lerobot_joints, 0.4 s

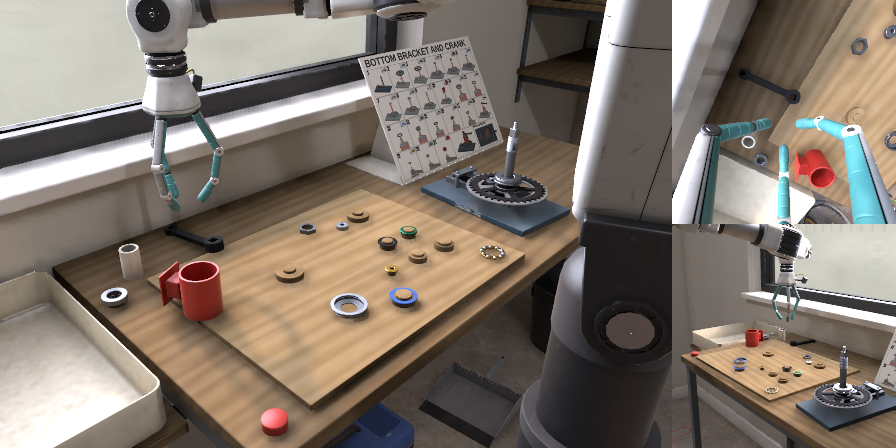R joints 68 40 -72 64 -106 86 45, 632 -260 130, -1 1 -100, -92 39 1, 43, tips 0 -29 200, 24 14 199, -24 14 199. Torso joints 501. Base. Camera 76 456 532, 33 -82 -46, -93 -37 0
{"j1.pos": 68.1, "j2.pos": 39.6, "j3.pos": -72.5, "j4.pos": 63.8, "j5.pos": -106.1, "j6.pos": 85.6, "j7.pos": 44.9, "grip.pos": 25, "thumb_x.pos": 0.0, "thumb_y.pos": -28.6, "thumb_z.pos": 199.7, "index_x.pos": 23.9, "index_y.pos": 13.8, "index_z.pos": 199.4, "middle_x.pos": -24.0, "middle_y.pos": 13.7, "middle_z.pos": 199.2, "t1.pos": 501.4, "forward.pos": 0.0, "left.pos": 0.0, "turn_left.pos": 0.0}

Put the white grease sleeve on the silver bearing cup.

{"j1.pos": 69.9, "j2.pos": 22.7, "j3.pos": -73.0, "j4.pos": 39.6, "j5.pos": -108.6, "j6.pos": 81.0, "j7.pos": 38.3, "grip.pos": 25, "thumb_x.pos": 0.0, "thumb_y.pos": -28.6, "thumb_z.pos": 199.0, "index_x.pos": 24.1, "index_y.pos": 14.2, "index_z.pos": 199.3, "middle_x.pos": -24.3, "middle_y.pos": 13.8, "middle_z.pos": 199.3, "t1.pos": 501.4, "forward.pos": 0.1, "left.pos": 0.0, "turn_left.pos": 0.0}
